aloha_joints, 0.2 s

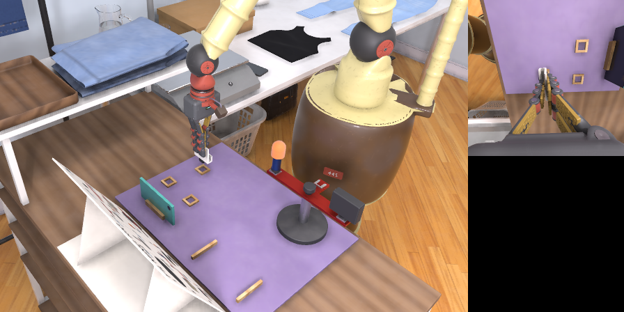R joints 44 13 37 96 0 33 68, 400 -358 919, 0 0 -100, 93 -37 0, 3. Torso joints 259. Camera 1341 134 1741, -72 -30 -62, -42 91 5
[0.770, 0.222, 0.653, 1.681, -0.001, 0.582, 1.182, 0.02, 0.259]

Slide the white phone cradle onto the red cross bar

[0.771, 0.203, 0.644, 1.690, -0.001, 0.600, 1.181, 0.00, 0.259]
